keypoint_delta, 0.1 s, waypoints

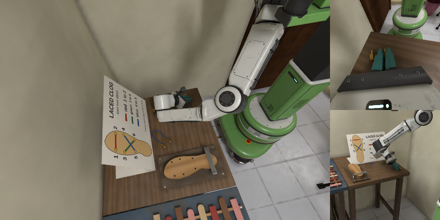R 83 772 555, 66 59 47, 58 0 -82, 10. Base. Camera 790, -6 85 53, 100 7 0

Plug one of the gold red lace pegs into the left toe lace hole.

R500480501506500491494500507 B499500500
